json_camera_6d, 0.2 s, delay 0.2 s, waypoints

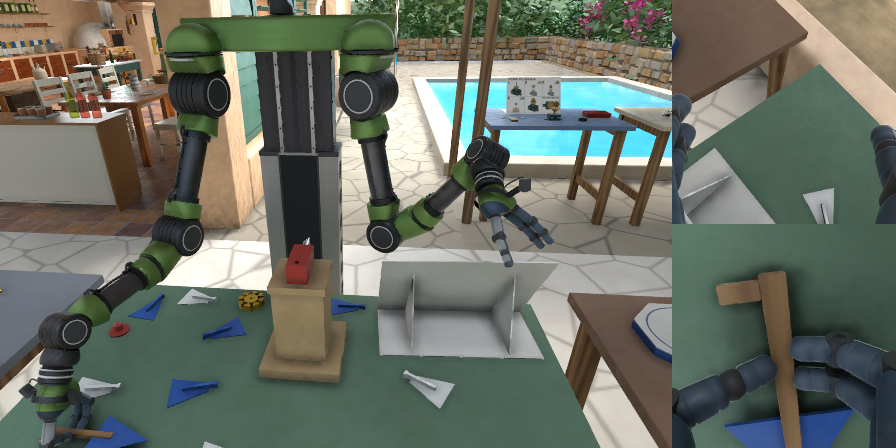R -565 452 903, 2 90 44, 12 -44 89, 8, tips 0 -13 127, 12 12 130, -12 12 130. L 393 53 869, 45 86 -24, -77 24 -60, 126, tips 0 75 145, 12 -74 147, -12 -74 147. Base. Camera 797, -2 -90 -44
{"right": {"position": [-0.565, 0.452, 0.903], "rotation": [-0.992, -0.041, 0.119, 0.125, -0.439, 0.890], "gripper": 0.008, "thumb": [0.000, -0.013, 0.127], "index": [0.012, 0.012, 0.130], "middle": [-0.012, 0.012, 0.130]}, "left": {"position": [0.393, 0.053, 0.869], "rotation": [0.457, -0.451, -0.767, -0.766, 0.238, -0.597], "gripper": 0.126, "thumb": [0.000, 0.075, 0.145], "index": [0.012, -0.074, 0.147], "middle": [-0.012, -0.074, 0.147]}, "base": [0.000, 0.000, 0.000]}

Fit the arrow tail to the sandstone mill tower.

{"right": {"position": [-0.559, 0.413, 0.886], "rotation": [-1.000, -0.024, 0.020, 0.027, -0.409, 0.912], "gripper": 0.000, "thumb": [0.000, -0.002, 0.121], "index": [0.012, 0.002, 0.125], "middle": [-0.012, 0.002, 0.125]}, "left": {"position": [0.393, 0.053, 0.869], "rotation": [0.462, -0.453, -0.763, -0.766, 0.230, -0.600], "gripper": 0.126, "thumb": [0.000, 0.075, 0.145], "index": [0.012, -0.074, 0.147], "middle": [-0.012, -0.074, 0.147]}, "base": [0.001, 0.000, 0.001]}
